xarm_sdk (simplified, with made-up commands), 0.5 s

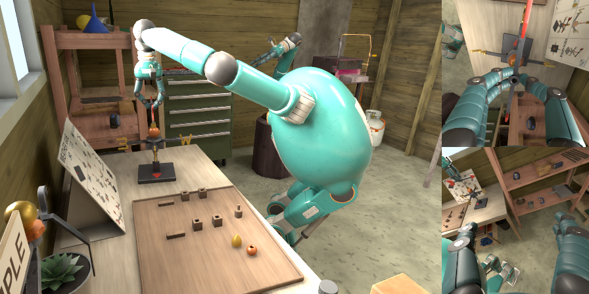R 286 -295 361, 70 51 -50, 48 -85 -21, 126, tips 0 -75 146, 12 74 147, -12 74 147. L 534 371 275, -1 -2 -100, 79 61 -2, 8, tips 0 14 145, 12 -10 146, -12 -13 147. Base. Camera 20 1261 525, 26 -89 -37, -96 -29 2
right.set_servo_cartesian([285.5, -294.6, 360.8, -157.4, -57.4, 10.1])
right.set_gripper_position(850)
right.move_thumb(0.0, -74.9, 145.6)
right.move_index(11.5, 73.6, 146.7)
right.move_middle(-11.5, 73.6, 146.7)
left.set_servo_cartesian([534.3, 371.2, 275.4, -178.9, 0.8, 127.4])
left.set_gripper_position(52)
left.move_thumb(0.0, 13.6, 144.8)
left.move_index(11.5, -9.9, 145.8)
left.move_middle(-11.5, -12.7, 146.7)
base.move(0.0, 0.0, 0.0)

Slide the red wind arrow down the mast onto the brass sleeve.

right.set_servo_cartesian([285.4, -294.7, 360.8, -157.4, -57.4, 10.1])
left.set_servo_cartesian([534.5, 370.5, 264.8, -178.5, 0.6, 127.4])
left.set_gripper_position(0)
left.move_thumb(0.0, -3.2, 136.9)
left.move_index(11.5, 1.8, 140.8)
left.move_middle(-11.5, 4.2, 138.9)
base.move(-0.1, -0.2, 0.0)
